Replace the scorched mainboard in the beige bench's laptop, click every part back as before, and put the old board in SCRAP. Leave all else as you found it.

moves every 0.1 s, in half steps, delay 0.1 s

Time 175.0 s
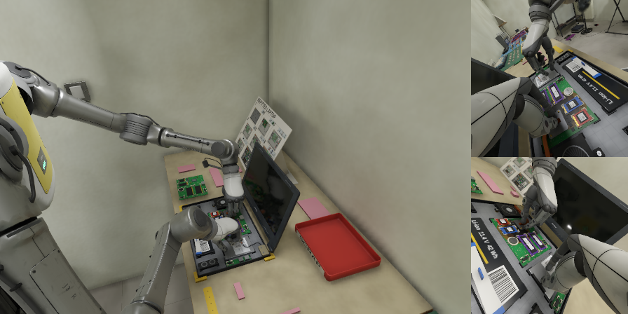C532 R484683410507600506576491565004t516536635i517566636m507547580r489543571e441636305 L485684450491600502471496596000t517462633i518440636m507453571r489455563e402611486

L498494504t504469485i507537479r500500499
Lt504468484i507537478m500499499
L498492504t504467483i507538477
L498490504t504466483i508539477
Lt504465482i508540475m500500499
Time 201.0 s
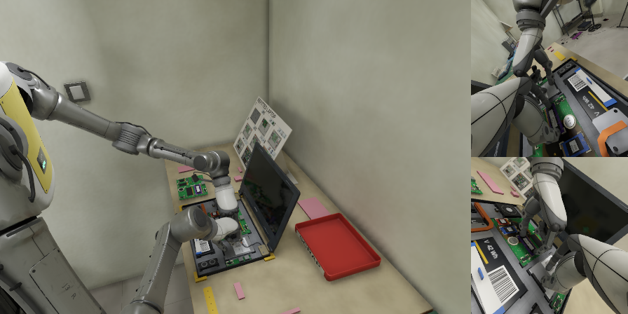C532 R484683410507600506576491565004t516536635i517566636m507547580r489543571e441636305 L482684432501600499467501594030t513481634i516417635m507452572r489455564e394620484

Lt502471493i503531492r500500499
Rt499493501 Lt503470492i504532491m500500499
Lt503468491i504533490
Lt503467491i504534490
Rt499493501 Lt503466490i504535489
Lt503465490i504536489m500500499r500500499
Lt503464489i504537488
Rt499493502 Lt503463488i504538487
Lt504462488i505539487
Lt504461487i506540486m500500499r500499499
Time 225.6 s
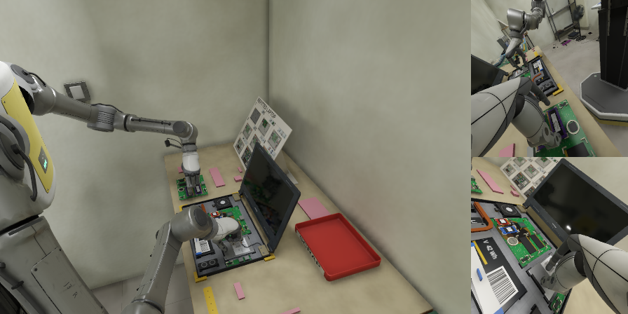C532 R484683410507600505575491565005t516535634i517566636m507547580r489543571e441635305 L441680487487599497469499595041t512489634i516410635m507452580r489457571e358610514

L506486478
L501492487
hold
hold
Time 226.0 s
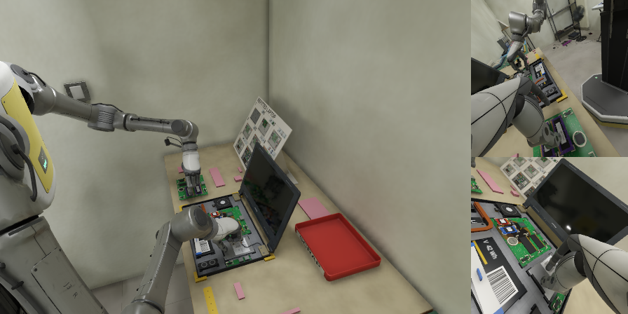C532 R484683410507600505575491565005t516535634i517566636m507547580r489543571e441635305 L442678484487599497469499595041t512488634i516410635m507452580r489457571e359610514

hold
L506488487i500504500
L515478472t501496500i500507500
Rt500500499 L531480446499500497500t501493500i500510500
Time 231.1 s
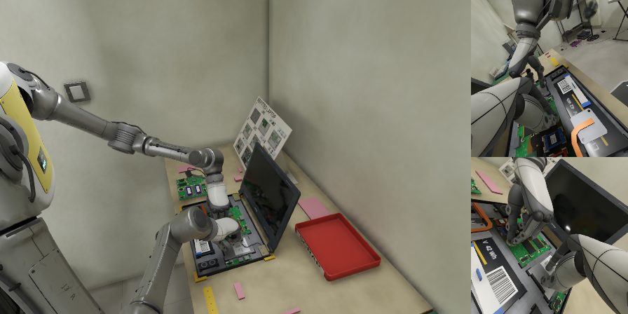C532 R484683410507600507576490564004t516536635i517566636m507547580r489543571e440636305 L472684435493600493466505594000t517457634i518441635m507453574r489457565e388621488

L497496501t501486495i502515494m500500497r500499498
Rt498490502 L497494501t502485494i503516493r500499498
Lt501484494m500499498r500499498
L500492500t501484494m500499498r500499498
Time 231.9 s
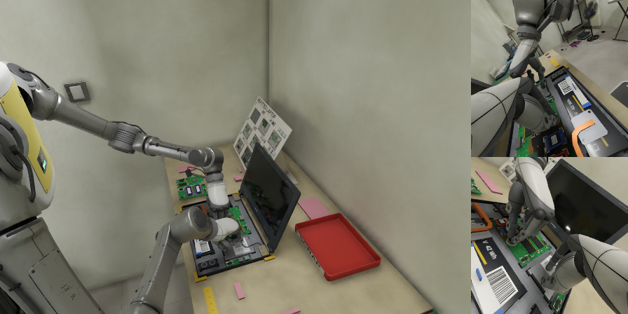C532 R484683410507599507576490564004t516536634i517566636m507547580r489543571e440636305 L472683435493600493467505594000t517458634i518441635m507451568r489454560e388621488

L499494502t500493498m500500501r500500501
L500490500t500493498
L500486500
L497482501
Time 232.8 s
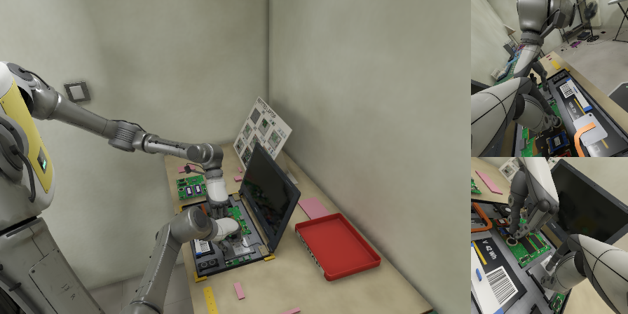C532 R484683410507599507576490564005t516536634i517566636m507547580r489543571e440636305 L472679435493600493467505594000t517458634i518442636m507451569r489454561e388620490

hold
hold
L500500500
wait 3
L492482507
L485466519
L466472546
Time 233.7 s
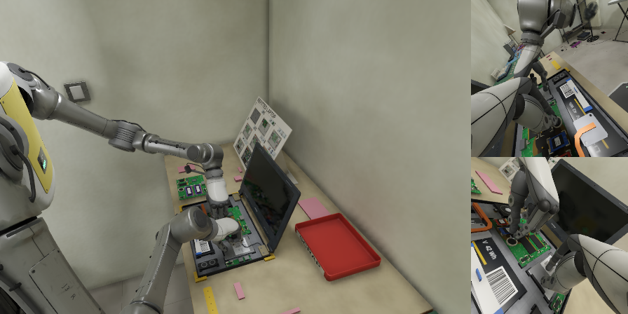C532 R484683410507599507576490564005t516536634i517566636m507547580r489543571e440636305 L472678436493600493466505594000t517458634i518442636m507451569r489454561e388620490

L447490568t500492497i501507497
L436500583t501491496i502509496
L435500584t501489496i502511496m500500499r500500499
L435500584t501487495i502512495
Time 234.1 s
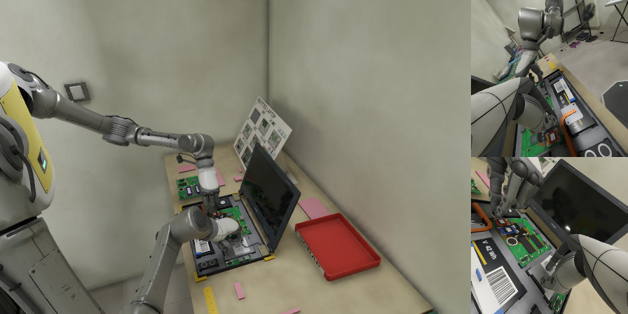C532 R484683410507599507576490564005t516536634i517566636m507547580r489543571e440636305 L463674448494600493466505594000t517458634i518442635m507451569r489454561e377618500

L435500584499500502500t501485495i502514494
L437500585t502484494i503516493
L436500583t502483494
L435500584t502483494
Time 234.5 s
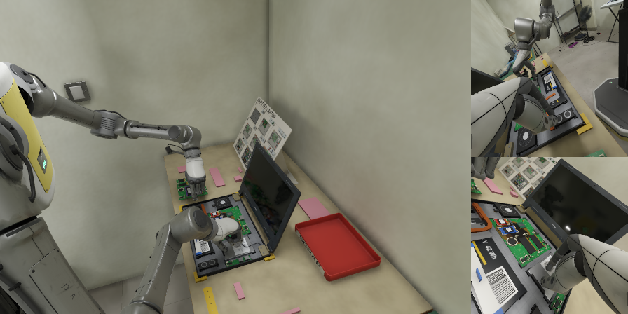C532 R484683410508599507576490564005t516536634i517566636m507547580r489543571e440636305 L449674466494600492466505594000t517459634i518442635m507451568r489454560e362615510

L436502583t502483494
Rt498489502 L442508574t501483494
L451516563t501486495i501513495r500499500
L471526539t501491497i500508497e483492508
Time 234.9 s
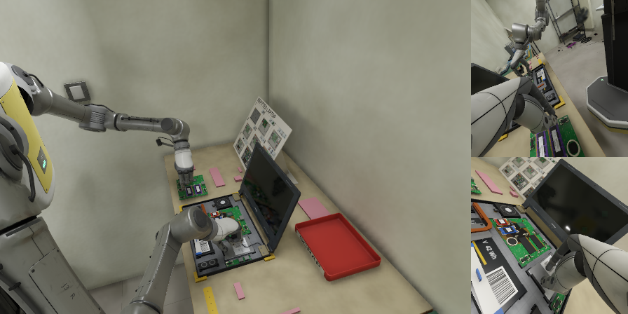C532 R484683410508599507576490564005t516536634i517566636m507547580r489543571e440636305 L436675484494600492466505594000t517458634i519442635m507451568r489454560e349610516

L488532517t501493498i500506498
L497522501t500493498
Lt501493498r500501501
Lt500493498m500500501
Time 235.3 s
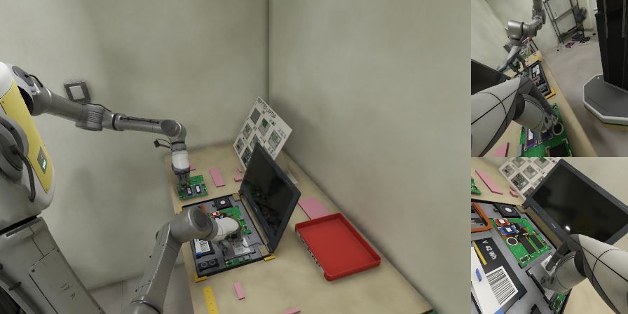C532 R484683410508600506576490564005t516535634i517566636m507547580r489543571e440636305 L432681489493599492466505594000t517458634i518442635m507451568r489453560e346610516

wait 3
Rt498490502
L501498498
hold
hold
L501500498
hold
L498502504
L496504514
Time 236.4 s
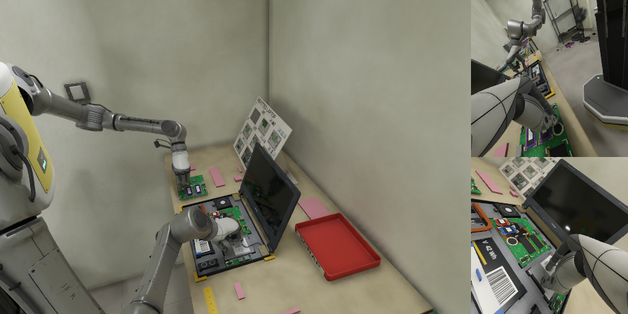C532 R484683410508600506576490564005t516536634i517566636m507547580r489543571e440636305 L432681489493599492466505594000t517458634i518442635m507451569r489454561e346610516

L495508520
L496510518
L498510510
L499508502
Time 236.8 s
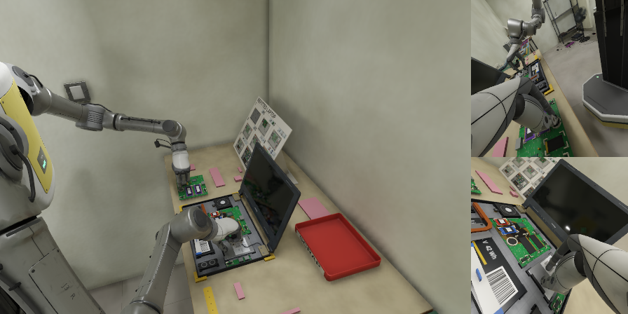C532 R484683410508600506576490564005t516536634i517566636m507547580r489543571e440636305 L431682492493599492466505594000t517458634i518442635m507451569r489454561e346610516

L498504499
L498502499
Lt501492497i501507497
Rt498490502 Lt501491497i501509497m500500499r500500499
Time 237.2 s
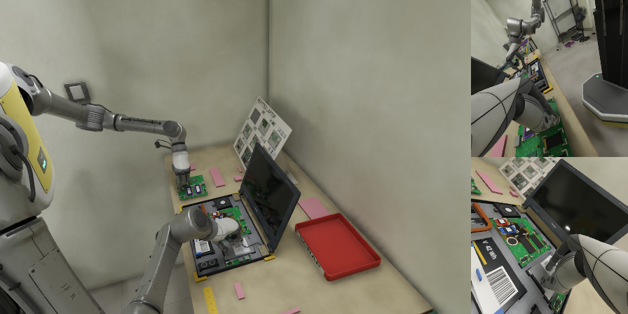C532 R484683410508599507576490564005t516536634i517566636m507547580r489543571e440636305 L431683493493599492466505594000t517458634i518442635m507451569r489454561e346610516

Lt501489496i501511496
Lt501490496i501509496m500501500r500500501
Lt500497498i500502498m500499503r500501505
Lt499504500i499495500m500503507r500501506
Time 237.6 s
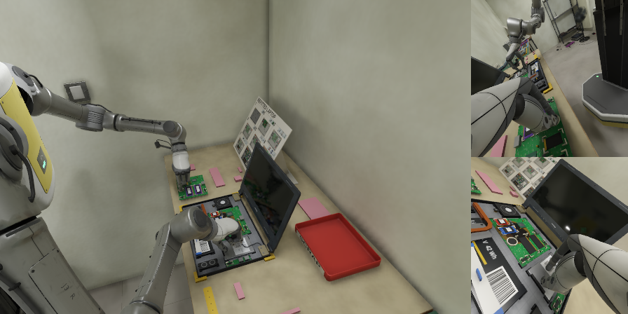C532 R484683410508599507576490564004t516536634i517566636m507547580r489543571e440636305 L431683493493599492466505594000t517458634i518442635m507451568r489454561e346610516

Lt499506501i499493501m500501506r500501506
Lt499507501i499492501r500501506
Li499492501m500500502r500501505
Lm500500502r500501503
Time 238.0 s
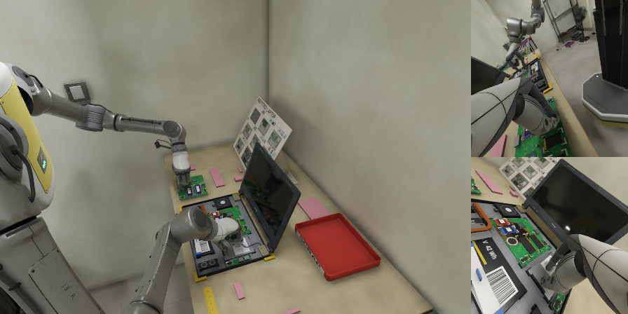C532 R484683410508600506576490564005t516536634i517566636m507547580r489543571e440636305 L431684493493599492466505594004t516464635i517435635m507453575r489456570e346610516

Lt500500499i500499500m500500502
L501492498t500499500i500501500m500500502
L502484496i500502500m500500502
L503478488m499500502
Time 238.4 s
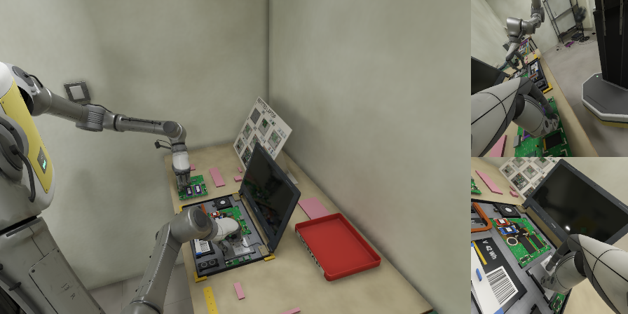C532 R484683410508600506576490564005t516536634i517566636m507547580r489543571e440636305 L431683493493599492466505594006t516465634i517433635m507453577r489457571e346610516

L508476473m499500502
L511478461
Rt498491501 L513480458m500500501
L510486469
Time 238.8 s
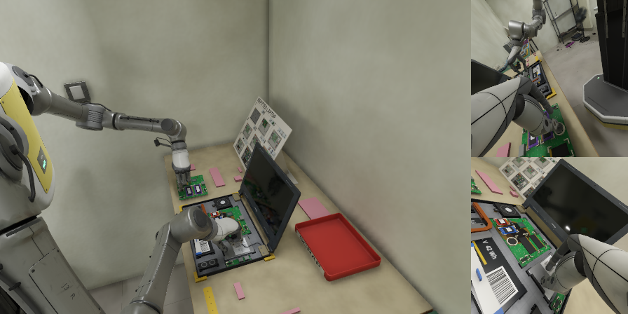C532 R484683410508600506576490564005t516536634i517566636m507547580r489543571e440636305 L433678487493599493466505594004t516464635i517434635m506453580r489457571e347609516

L505494485
hold
hold
hold
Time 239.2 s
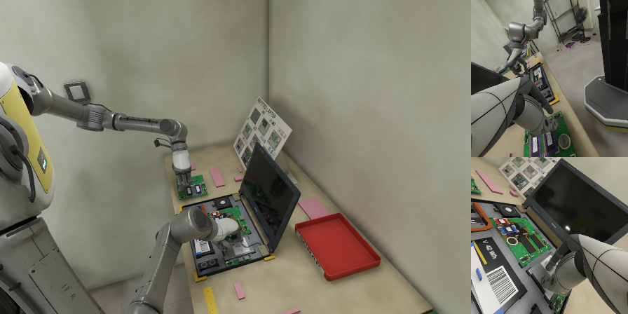C532 R484684410508600506576490564005t516536633i517566636m507547580r489543571e440636305 L434677484493599492466505594005t516464635i517434635m507453580r489457571e347610516

Rt498491503 L509490489t500497500i500503500
L524482476t501494499i501504499r500500499
L544484456t500498500i500501500r500500499
L561494440i500501500r500500501
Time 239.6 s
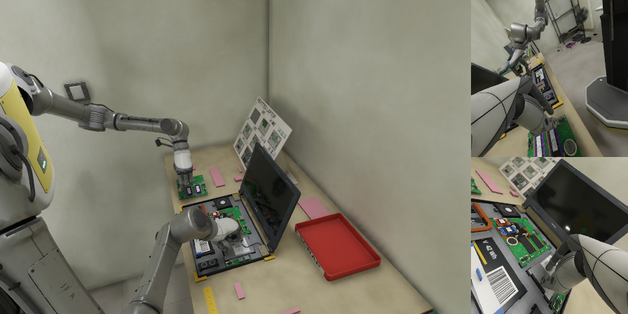C532 R484683410508599506576490564004t516536634i517566636m507547580r489543571e440636305 L437675481493599492466505594000t517461634i517438635m507453580r489457571e349610516

Rt498491502 L570500429502500501500r500500501
L572498425
L574498426
L574498426
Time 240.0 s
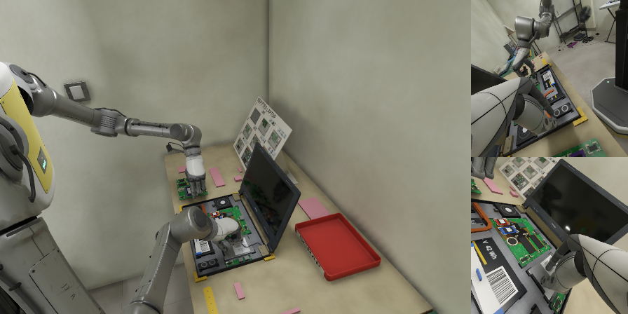C532 R484683410508600506576490564004t516536634i517566636m507547580r489543571e440636305 L452675466492599493466504594000t516462635i517438635m507453580r489457572e363614510

L574498426
L571500427
L564506433503500499500
L555514444
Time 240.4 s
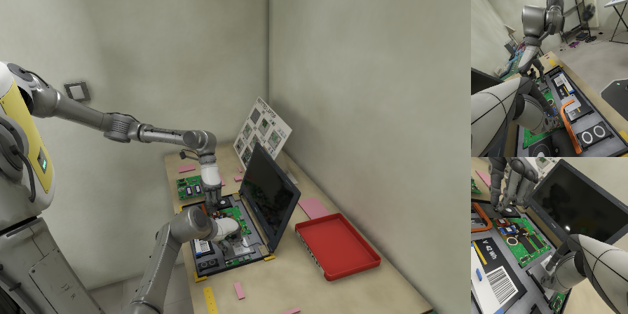C532 R484683410507600507576490564004t516536634i517566636m507547580r489543571e440636305 L469675449492599493466503594000t516462635i517438635m507453580r489457572e384616498

L533524467
Rt498490501 L513530486
L501522498
L497508501
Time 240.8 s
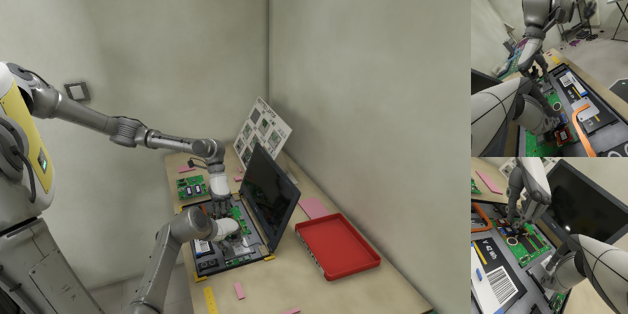C532 R484683410507600507576490564004t516536634i517566636m507547580r489543571e440636305 L473680445492599494466503594000t516462635i517438635m507453580r489457572e388617493

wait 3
Rt498491503
L499500502
L498500504
R496518498
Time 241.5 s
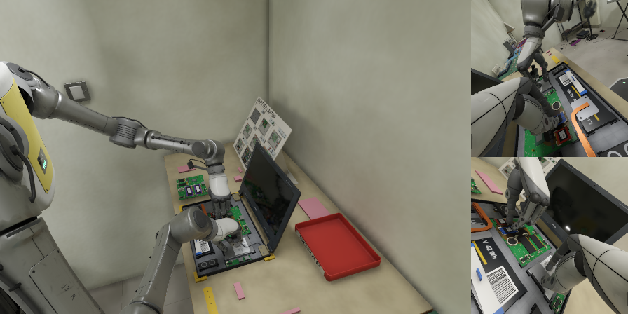C532 R484683410507599507576490564004t516536634i517566636m507547580r489543571e440636304 L473681445493600494466503594000t516462635i517438635m507453580r489457572e388618493

hold
hold
L498506499
L498512499
L499516497
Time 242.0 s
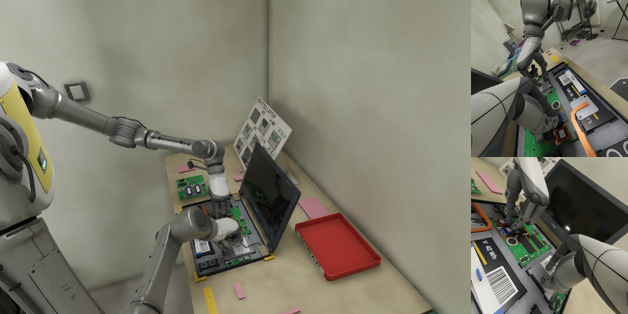C532 R484683410507600507576490564004t516536634i517566636m507547580r489543571e440636305 L473682445493600494466503594000t516462635i517438635m507453580r489457572e388618492

L499516497
Rt498490501
hold
hold
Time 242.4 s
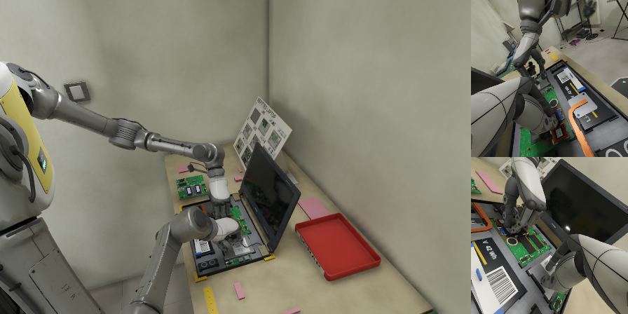C532 R484683410507600507576490564004t516536634i517566636m507547580r489543571e440636305 L473684445492600494466503594000t516462635i517438635m507453580r489457572e388619491

hold
Lt501498500
Lt501494500i500504500
hold
Rt498491503 Lt501494499i500505500
Lt501494499i501506500
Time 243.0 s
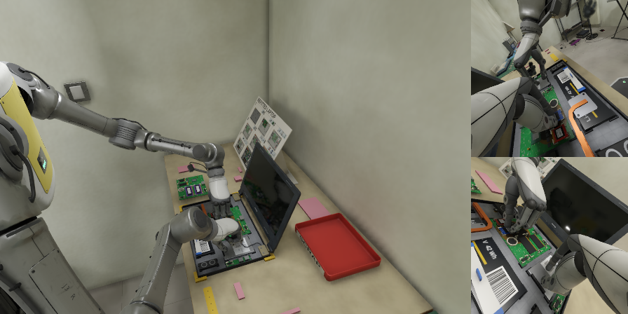C532 R484684410507600507576490564005t516536634i517566636m507547580r489543571e440636305 L473684445493600494466503594000t517460635i517439636m507453580r489457572e388619491

Lt502482494i503515494m500500499r500500498
Lt504468486i506529485m500500496r500500497
Lt506457476i509539475r500500497
Lt506457476m500500497r500500497
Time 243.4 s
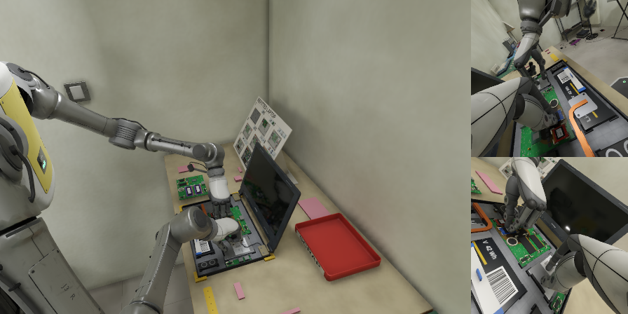C532 R484683410507600507576490564004t516536635i517566636m507547580r489543571e440636305 L473684445493600494466503594000t517457635i518441636m507453579r489456570e388619491

Lt506457476m500500497r500500497
Rt498490501 Lt506459476m500500497r500500497
Lt506459476m500500497r500500497
Lt506459476m500500497r500499497
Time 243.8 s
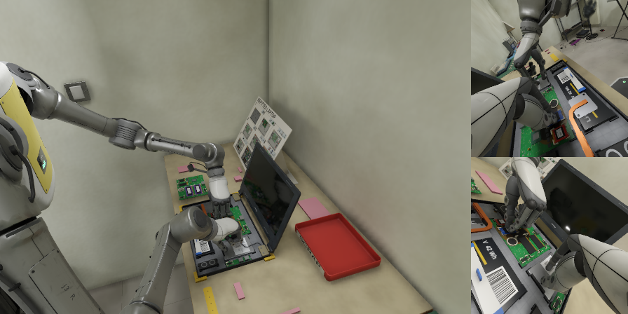C532 R484683410507600507576490564004t516536634i517566636m507547580r489543571e440636305 L473684445493600494466503594000t517456635i518442636m507453574r489456566e388619491

Lt506459476m500500497r500499497
Lt506459476m500500497r500499497
Lt506459476m500500497
Lt506459476m500499497r500499498
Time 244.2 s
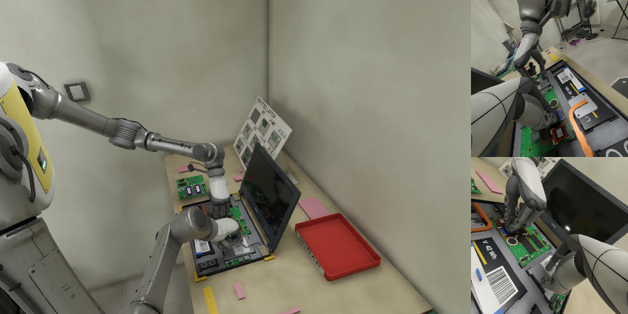C532 R484684410507600507576490564005t516536634i517566636m507547580r489543571e440636305 L473684445493600494466503594000t518456635i518442636m507453570r489455562e388619491

Lt506459476
Lt506459476r500498499
Lt506459476
L498500499t506459476
Rt498491503 L498498499t506459476
L500496500t506459476
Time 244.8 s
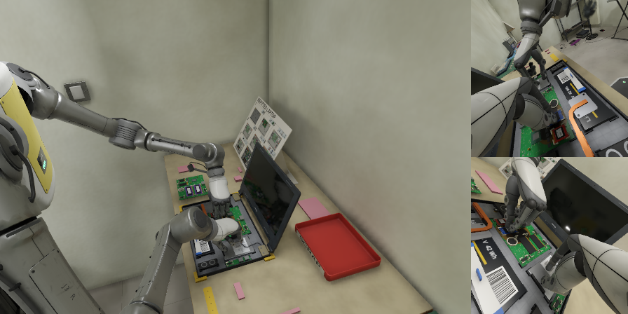C532 R484684410507600507576490564005t516536634i517566636m507547580r489543571e440636305 L473684445493600494466503594000t517456635i518442636m507452568r489453560e388619492

Lt506459476
L498494499t506459476
Lt506459476
L500494500t506459476
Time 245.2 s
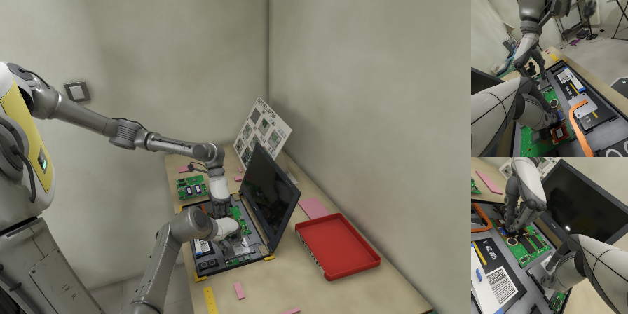C532 R484683410507600507576490564004t516536635i517566636m507547580r489543571e440636305 L473683445493600494466503594000t518455635i518442636m507452568r489453560e388619492

Rt498490501 Lt506459476i509539475
L500498500t506460476
L497498501t506459476
L497496501t506460477
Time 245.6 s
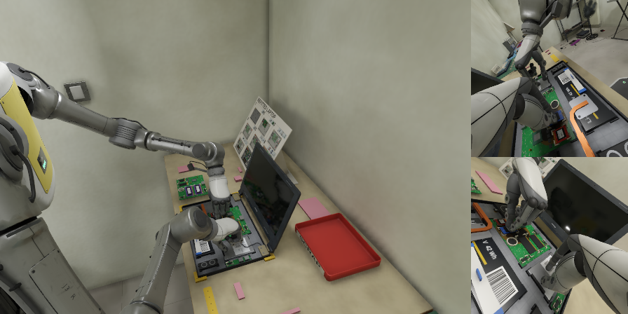C532 R484683410507600507576490564005t516536634i517566636m507547580r489543571e440636305 L473683445493600494466503594000t518455634i518441636m507452568r489453560e388618492

Lt506460477
L500496500t506460477
L500496500t506460477
L500494500t506460477
